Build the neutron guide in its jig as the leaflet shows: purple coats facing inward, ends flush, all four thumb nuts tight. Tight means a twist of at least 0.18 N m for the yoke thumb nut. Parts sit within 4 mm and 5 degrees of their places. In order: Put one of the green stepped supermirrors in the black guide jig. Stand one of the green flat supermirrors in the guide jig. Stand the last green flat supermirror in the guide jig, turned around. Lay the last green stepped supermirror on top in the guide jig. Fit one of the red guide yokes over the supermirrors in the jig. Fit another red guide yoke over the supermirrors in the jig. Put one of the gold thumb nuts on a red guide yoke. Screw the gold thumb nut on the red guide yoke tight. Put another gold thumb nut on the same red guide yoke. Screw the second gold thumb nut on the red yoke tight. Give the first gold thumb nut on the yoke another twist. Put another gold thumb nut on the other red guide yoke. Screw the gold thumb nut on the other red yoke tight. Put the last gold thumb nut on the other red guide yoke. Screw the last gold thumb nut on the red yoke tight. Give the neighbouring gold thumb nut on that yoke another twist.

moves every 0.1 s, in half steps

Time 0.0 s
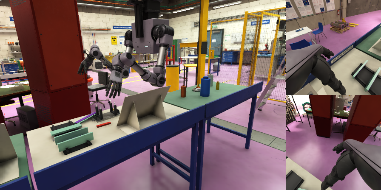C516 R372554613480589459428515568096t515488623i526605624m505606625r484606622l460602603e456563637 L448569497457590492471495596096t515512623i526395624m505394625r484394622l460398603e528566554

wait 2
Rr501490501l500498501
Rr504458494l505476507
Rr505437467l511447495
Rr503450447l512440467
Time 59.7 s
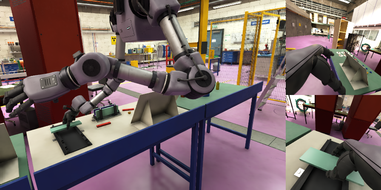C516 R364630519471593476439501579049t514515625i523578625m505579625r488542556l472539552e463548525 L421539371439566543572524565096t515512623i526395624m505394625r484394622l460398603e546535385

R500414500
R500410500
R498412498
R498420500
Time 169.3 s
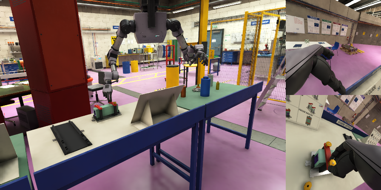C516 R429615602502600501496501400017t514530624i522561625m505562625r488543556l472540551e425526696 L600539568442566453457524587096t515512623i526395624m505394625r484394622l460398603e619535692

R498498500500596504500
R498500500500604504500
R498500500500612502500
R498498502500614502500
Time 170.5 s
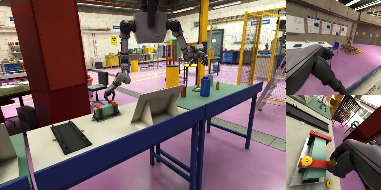C516 R428615601500600500401500488017t514530624i522561625m505563625r488543556l472540551e456543685 L600539568442566453457524587096t515512623i526395624m505394625r484394622l460398603e619535692

R500498502502588500500
R500498502502584500500
R500498502502556500500
hold
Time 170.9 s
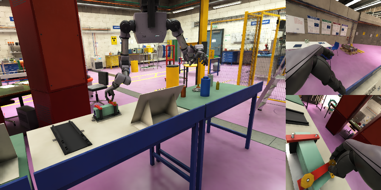C516 R428615601500600500406500535017t514530624i522561625m505563625r488543556l472540551e458547672 L600539568442566452457524587096t515512623i526395624m505394625r484394622l460398603e619535692

hold
hold
R500498502500536500500
R500498502500570500500
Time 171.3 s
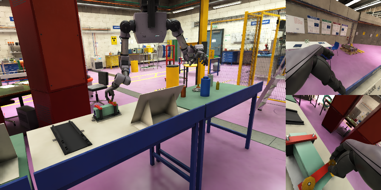C516 R428615602500600499413500550017t514530624i522561625m505562625r488543556l472540551e458547670 L600539568442566453457524587096t515512623i526395624m505394625r484394622l460398603e619535692

R502498502502588500500
R502498502502584498500
R502498502502554498500
hold
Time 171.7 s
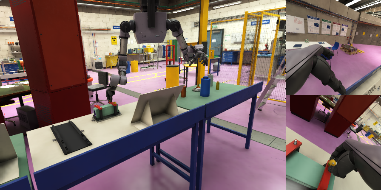C516 R428615602500600500445500583017t513530624i522561625m505563625r488543556l472540551e453547658 L600539568442566452457524587096t515512623i526395624m505394625r484394622l460398603e619535692

hold
Rt509533486
Rt507525492i499486495m500487495
Rt502509498i500495499m500496499
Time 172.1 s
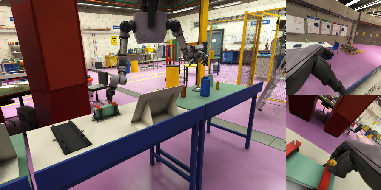C516 R428615602500600501445500584018t513529624i522561625m505563625r488543556l472540551e453547658 L600539568442566453457524587096t515512623i526395624m505394625r484394622l460398603e619535692

Rt499500500i500501500m500501500
Rt500500499
Rt501500499m500500499
Rt501500500i500500499m500500499
Rt500498500i500502500m500503500
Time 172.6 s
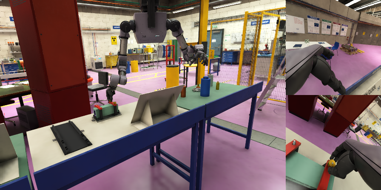C516 R428614602500600501445499584022t513527624i522564625m505564625r488543556l472540551e453547658 L600539568442566453457524587096t515512623i526395624m505394625r484394622l460398603e619535692

Rt501495500i501507500m500507500r500499503l500499502
Rt501495500i501508499r500498506l500498505
Rt501497501i501506500r500497507l501498505
R500500500500496500500t501500500i500502500r500499506l500499505
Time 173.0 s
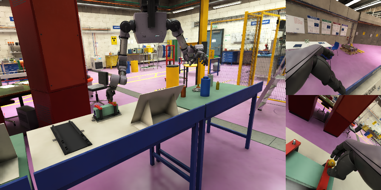C516 R428614602500600501445500584035t514522624i523571625m505571625r489540561l473538555e453547658 L600539568442566453457524587096t515512623i526395624m505394625r484394622l460398603e619535692

R500500500500476500500t501501500r500500504l500500504
R500500500498450500500i500499500
R500500500498420500500
R500500500500400500500r500500501
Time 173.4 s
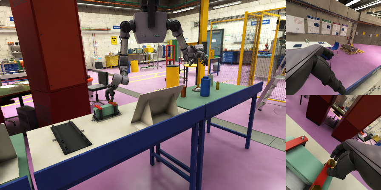C516 R428614602501600500422501562034t515523624i523571625m505571625r489540565l473538559e456547665 L600539568442566453457524587096t515512623i526395624m505394625r484394622l460398603e619535692

R500500500500390500500
R500500500498388500500
R500500500498388500500
R500500500498388500500
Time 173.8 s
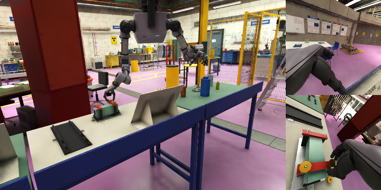C516 R428615602501600502400501490034t515523624i523571625m505571625r489540566l473538559e456544682 L600539568442566453457524587096t515512623i526395624m505394625r484394622l460398603e619535692

R500498500496388500500
R500498502496390500500
R502498502498404500500
R502498500498422498500i500499500m500499500
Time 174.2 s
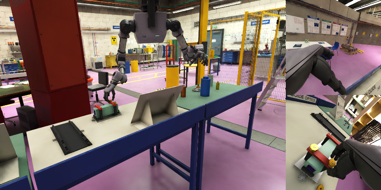C516 R428615602499600501433501426034t515523624i523571625m505571625r489540566l473538559e445536696 L600539568442566453457524587096t515512623i526395624m505394625r484394622l460398603e619535692

R500500498498444498500t500504500i500496500m500496500
R498500500498462498500
R500500498498476498500t500504500i500496500m500496500
R500500500498486498500t500503500i500496500m500496500
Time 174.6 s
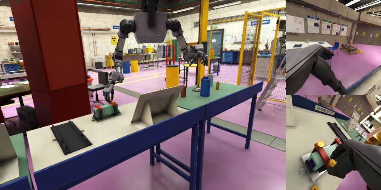C516 R428615602500600500459500409026t515526624i522567625m505567625r489540566l473538559e437532698 L600539568442566453457524587096t515512623i526395624m505394625r484394622l460398603e619535692

R500500500500494500500t500503500i500496500m500496500
Rt500498500i500496500m500496500
Ri500501500m500496500
Rt500501500i500499500m500501500
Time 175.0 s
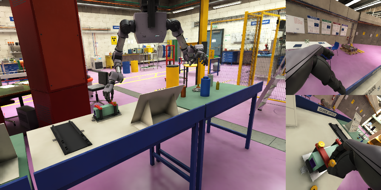C516 R428615602500600500462500408023t515526624i522564625m505563625r489540566l473538559e437532698 L600539568442566453457524587096t515512623i526395624m505394625r484394622l460398603e619535692

R500500500500506500500t501514497i500494498m500496498r500500498l500500499
R500500500500538500500t502524493i499488497m500491496r500500497l500500497
R500500500500574500500t503525491i499487495m500489495r500500497
R500500498500594500500t504526491i499487496r500500497l500500498
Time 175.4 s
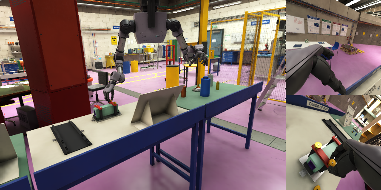C516 R428615602500600500439501421018t512529624i522563625m505562624r489540563l473538557e443535696 L600539568442566453457524587096t515512623i526395624m505394625r484394622l460398603e619535692

R498500500500590502500t507529489i499486495m500487494r500500497l500500498
R498500502500560502500t510532487i499486495m500485493r500500497l500500498
Rt512534485i499486494m500483492r500500497l500500498
Rr500501497l500501498
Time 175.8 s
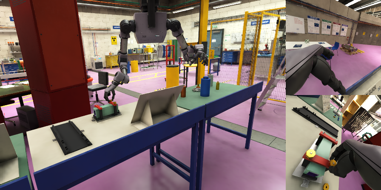C516 R429615601500600499411500454017t512530624i522560624m505564625r489540560l473538554e452540691 L601539568442566452457524587096t515512623i526395624m505394625r484394622l460398603e619535692

R498500504i499487495r500501497l500501498
R498500504502506500500
R496500504502536500500r500501498l500501498
R496500504502568500500
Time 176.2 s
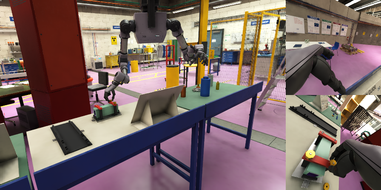C516 R429615601500600500408500462017t513530624i522560624m505564625r488542556l472539552e453541689 L600539568442566453457524587096t515512623i526395624m505394625r484394622l460398603e619535692

R496500506502586500500
R498500506502582500500
R498500506502556502500
hold
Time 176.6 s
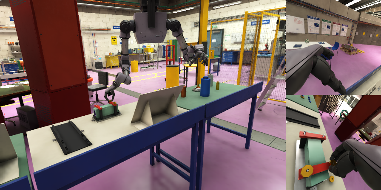C516 R428615601500600499401500512017t512531623i522560624m505565625r488542556l472540551e458545677 L600539567442566452457524587096t515512623i526395624m505394625r484394622l460398603e619535692

R500500508502506500500
Rt511532486m500480491r500501500
Rt508525491i499490497m500485494
Rt503509498i500497499m500495498r500500501
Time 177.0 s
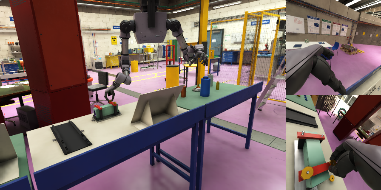C516 R428615601500600499401500514017t513531623i522560624m505565625r488543556l472540551e458546677 L600539568442566452457524587096t515512623i526395624m505394625r484394622l460398603e619535692

Rt499500500i500500499m500501500r500499500
Rt500499500i500501500
hold
Ri500500499m500501500
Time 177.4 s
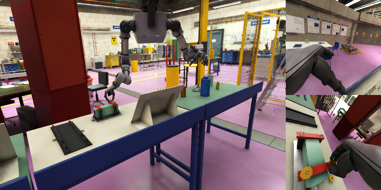C516 R428614601500600500401500515022t512528624i522563625m505566625r488542556l472540551e458546677 L600539568442566453457524587096t515512623i526395624m505394625r484394622l460398603e619535692

Rt500498499i500502499m500503499
Rt501493500i501506500m500506500r500499503l500499502
Rt502493500i501508501m500504500r500499505l500499504
R500500500t502496501r500499508l500499505
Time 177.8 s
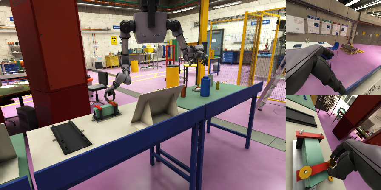C516 R428615602500600500401500515034t514522624i523570625m505571625r488541560l473539554e458546677 L600539568442566453457524587096t515512623i526395624m505394625r484394622l460398603e619535692

R500500500500496500500t501500500i500502500l500499505
R500500500500474500500t501501500r500499505l500499504
R500500500500448500500t501501500i500499500
R498500500500424500500
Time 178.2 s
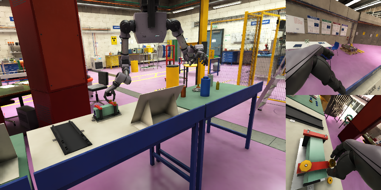C516 R428615602500600501400500491034t515522624i523571625m505571625r489540566l473538559e457544681 L600539568442566453457524587096t515512623i526395624m505394625r484394622l460398603e619535692

R500500500500408500500l500500501
R500500500500398500500
R502500500498400498500
R500498500498410498500
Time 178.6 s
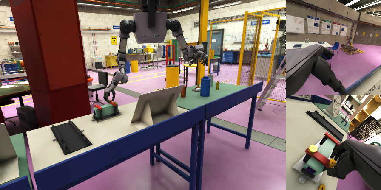C516 R428615602500600501428500431033t515523624i523571625m505571625r489540566l473538560e448538694 L600539568442566453457524587096t515512623i526395624m505394625r484394622l460398603e619535692

R500498500498424498500t500501500i500499500m500499500
R502498500498444498500t500504500i500496500m500495500
R502498500498462498500
R500500500498476498500t500504500i500496500m500495500
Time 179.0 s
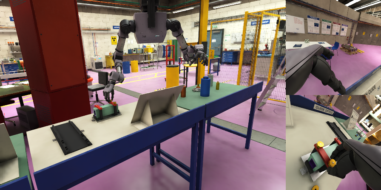C516 R429615602500600500458500409026t515526624i522567625m505567625r489540566l473538560e438532698 L600539568442566453457524587096t515512623i526395624m505394625r484394622l460398603e619535692

R498500500500484500500t500503500i500496500m500495500
R500500500t500503500i500496500m500495500
Rt500498500i500496500m500495500
Rt500505499i500498499m500498499
Rt502520494i499492497m500492496r500501498l500500498
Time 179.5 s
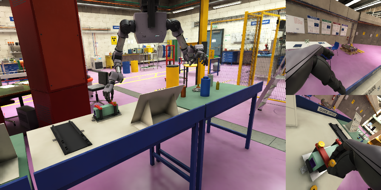C516 R428615602500600501462500408022t515526624i522564625m505563626r489540566l473538560e437532698 L600539568442566453457524587096t515512623i526395624m505394625r484394622l460398603e619535692

R500500500500506500500t503533487i499486495m500487493r500500497
R500500500500538500500t504534485i499484494m500484492r500500497l500500497
R500500498500574500500t505534485i499483494m500483492r500500497
R500498498500596500500r500500497l500500498
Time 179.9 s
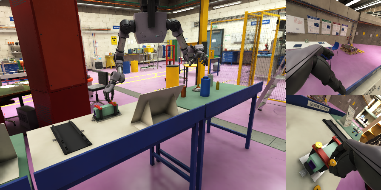C516 R429615602500600500440501420018t511530623i522562624m505563625r489540562l473538556e443535696 L601539568442566452457524587096t515512623i526395624m505394625r484394622l460398603e619535692

R496498500500594502500r500500497l500500498
R496500504500560502500t509533485i499487495m500481490r500501497l500500498
hold
Rt514533486i499489496m500479490r500501498l500501498
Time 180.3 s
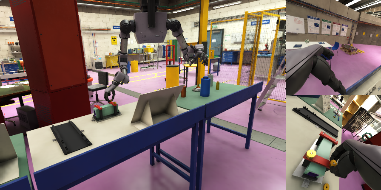C516 R429615601500600499412500453016t508530623i522559624m505564625r488541558l473538554e452540691 L601539568442566452457524587096t515512623i526395624m505394625r484394622l460398603e619535692

hold
Rt511526491i499491497m500484493
Rt503509498i500497499m500494498l500499501
Rt499500500i500500499m500501500r500500501
Rt499500500i500501500
Rt500500499
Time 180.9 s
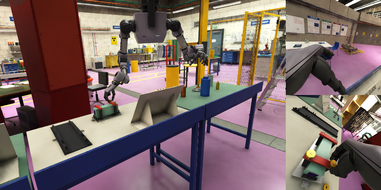C516 R429615601500600499411500454021t508528624i522561624m505566626r488541558l473538554e452540691 L601539568442566453457524587096t515512623i526395624m505394625r484394622l460398603e619535692

Rt501500500i500501500m500501500
Rt500498499i500501499m500503500
Rt502493500i501506500m500506500r500499502l500500502
Rt504494501i501508501m500504500r500499505l500500504
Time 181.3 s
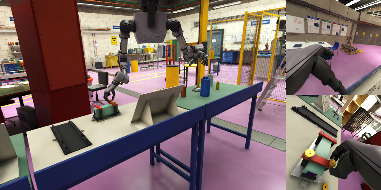C516 R428615602500600500411500454027t508525623i522565624m505569625r488541559l473538554e452540691 L600539568442566453457524587096t515512623i526395624m505394625r484394622l460398603e619535692

Rt505497501r500499506l500500504
R500496500t504499501m500501500l500500503
R500484500t503499500m500502500r500500503
R500470498500498500500l500500501
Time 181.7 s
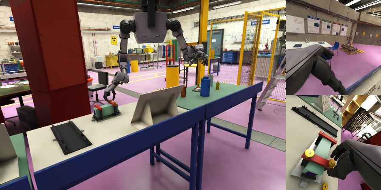C516 R428613602500600500411500454035t514522624i523572625m505572626r489540565l473537559e452540691 L600539568442566453457524587096t515512623i526395624m505394625r484394622l460398603e619535692

R504470494500488500500
R508478490500476500500
R510488486500464500500
R513492482500452500500
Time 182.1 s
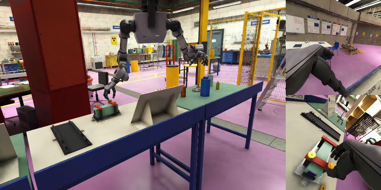C516 R430609600500600500420500441036t515521624i523572625m505573626r489540566l473538559e449538694 L600539568442566453457524587096t515512623i526395624m505394625r484394622l460398603e619535692

R517494479500444500500
R521494477500436500500
R523496473500428498500
R523498473500426498500
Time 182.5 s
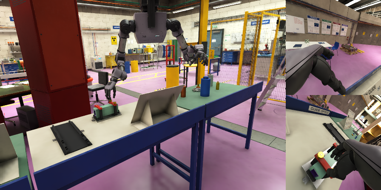C516 R434608595500600501453500412036t515521624i523572625m505573626r489540566l473538559e443536695 L600539568442566453457524587096t515512623i526395624m505394625r484394622l460398603e619535692

R521500471500428498500
R521502473500430498500
R519504475500436498500
R517504481498446500500
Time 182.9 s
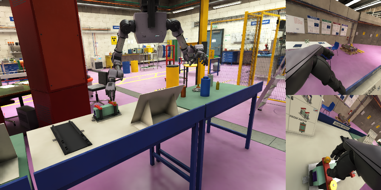C516 R438608590500600501500501400036t515521624i523572625m505573626r489540566l473538559e435535691 L600539568442566453457524587096t515512623i526395624m505394625r484394622l460398603e619535692

R515504482500456500500
R510504488500466498500
R506502490500476498500
R504502494500484498500
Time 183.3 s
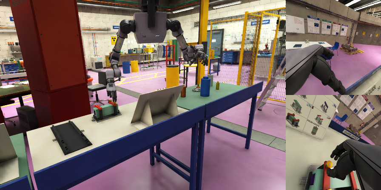C516 R440609587500600500526500403036t515521624i523572625m505573626r489540566l473538559e430534686 L600539568442566453457524587096t515512623i526395624m505394625r484394622l460398603e619535692

hold
hold
R500500502500500500500
hold
R500502500
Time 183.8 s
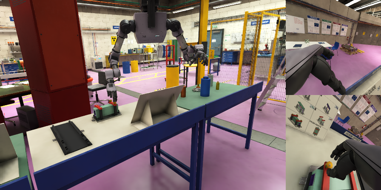C516 R440609586500600500529500404036t515521624i523572625m505573626r489540566l473538559e429534686 L600539568442566453457524587096t515512623i526395624m505394625r484394622l460398603e619535692

R500512498
R500522498
R500526498
R498524500
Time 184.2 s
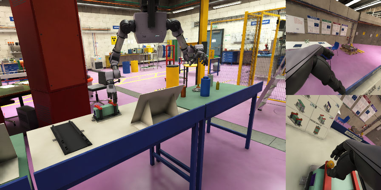C516 R440613586500600500529500404036t515521624i523572625m505573626r489540566l473538559e431535685 L600539568442566453457524587096t515512623i526395624m505394625r484394622l460398603e619535692

R498514500
hold
hold
Rt500501501i500498500m500498500
Rt500504501i500495500m500494500
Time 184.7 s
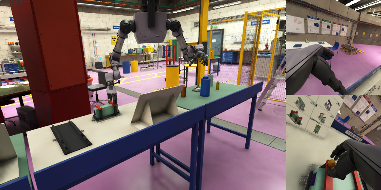C516 R440614586500600500529500404035t515521625i523571625m505572626r489540566l473538559e432536684 L600539568442566453457524587096t515512623i526395624m505394625r484394622l460398603e619535692

Rt500505500i499495500
Rt500506500i499495500m500494500
Rt500506500i499495500m500494500
Rt500505500i499494500m500494500
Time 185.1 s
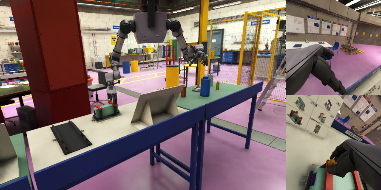C516 R440614586500600500529500404022t515527625i522565626m505564626r489540566l473538559e432536684 L600539568442566453457524587096t515512623i526395624m505394625r484394622l460398603e619535692

Rt500500499i499494500m500494500
Rt501508498i500496499m500496498
Rt502523493i499490496m500491495r500500498l500500498
Rt504535486i499484493m500486492r500500497
R500500500t505537484i499482493m500484492r500500497l500500497
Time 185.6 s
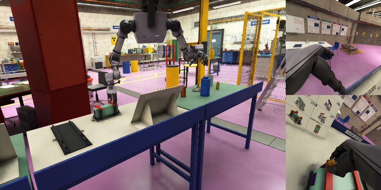C516 R440615586500600500529500404018t514530624i522563625m505562625r489540564l473538558e432536684 L600539568442566453457524587096t515512623i526395624m505394625r484394622l460398603e619535692

Ri498481493m500483492r500500497
Rr500500497l500500498
Rr500500497l500500498
Rr500501497l500500498
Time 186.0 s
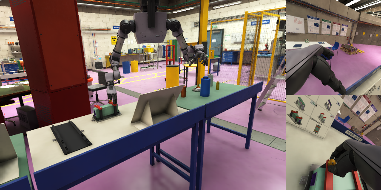C516 R440615586500600500529500404017t514530624i522563625m505561625r489540560l473538555e432536684 L600539568442566453457524587096t515512623i526395624m505394625r484394622l460398603e619535692

R500500498500506500500
R500500498500538500500r500501497l500501498
R500500498500574500500
R500500498500596502500
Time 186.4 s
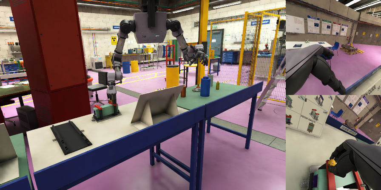C516 R440615586501600500504500400017t511530624i522562625m505561625r488541557l473538553e439538686 L600539568442566453457524587096t515512623i526395624m505394625r484394622l460398603e619535692

R498500498500594502500t509536484r500501499l500501499
R498500498500562502500
hold
R498500500t513536483r500501500l500501499
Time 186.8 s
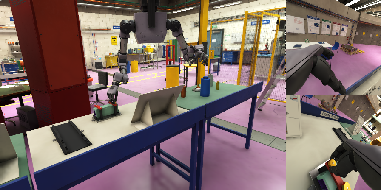C516 R440615586500600500461500408016t509530624i522561625m505562625r488542556l472539552e451542686 L601539568442566453457524587096t515512623i526395624m505394625r484394622l460398603e619535692

hold
R498500500500506502500
R498500500500536500500
R498500500500568500500t513536484
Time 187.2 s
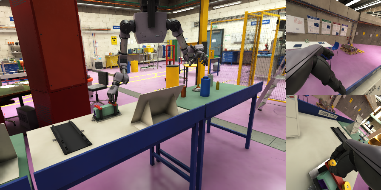C516 R440615586500600500453500412016t510530624i522561625m505561625r488543556l472540551e453542686 L600539568442566453457524587096t515512623i526395624m505394625r484394622l460398603e619535692

R498500500500586500500
R498500500500584502500
R500500500500556502500
R500500500500524500500t514537484
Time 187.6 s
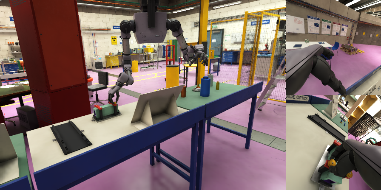C516 R440615586499600500415499447017t511530624i522561625m505561625r488543556l472540551e463546679 L601539568442566452457524587096t515512623i526395624m505394625r484394622l460398603e619535692

hold
hold
R500500498502536500500
R500500498502572500500
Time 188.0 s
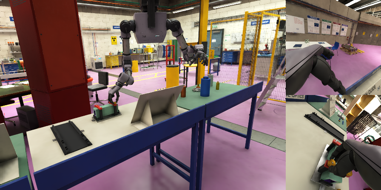C516 R440615586500600500411500455017t512530624i522562625m505560625r488543556l472540551e464546677 L600539568442566453457524587096t515512623i526395624m505394625r484394622l460398603e619535692

R500500498500590500500
R500500498500586502500
R500500498500556502500t514537482
R500500498500524500500
